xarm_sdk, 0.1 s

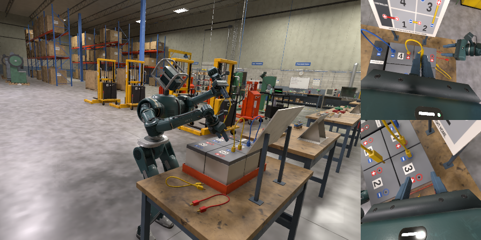R 582 -158 333, 27 59 -76, 91 -42 0, 50. L 498 41 552, 65 -19 -74, -29 -96 -1, 6. Base. Camera 981 -1222 665, -54 81 -22, 82 56 7
right.set_servo_cartesian([582.3, -158.5, 333.1, -180.0, -40.3, 64.9])
right.set_gripper_position(383)
left.set_servo_cartesian([498.1, 41.3, 552.3, -178.9, -42.4, -17.6])
left.set_gripper_position(45)
base.move(0.0, 0.0, 0.0)

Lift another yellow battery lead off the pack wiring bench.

right.set_servo_cartesian([582.4, -158.5, 333.7, -179.9, -40.3, 64.9])
left.set_servo_cartesian([520.3, -2.3, 540.0, -178.6, -43.6, -27.3])
left.set_gripper_position(1)
